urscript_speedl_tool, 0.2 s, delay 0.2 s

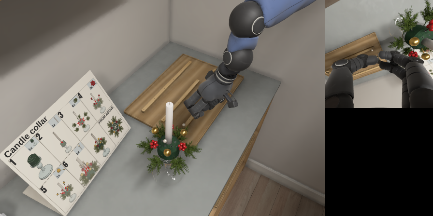R 125 677 621, -27 95 14, -84 -16 -52, 1, tips 0 -13 159, 15 9 159, -15 12 161. Base. Camera 898, 0 73 68, 100 0 0

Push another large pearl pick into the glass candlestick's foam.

speedl(in_tool([0.091, 0.192, -0.079, -0.10, 0.00, -0.74]), a=5)
rq_move(254)
set_thumb([0.000, 0.000, 0.000])
set_index([0.000, 0.000, 0.000])
set_middle([0.000, 0.000, 0.000])
set_base([0.000, 0.000, 0.00])
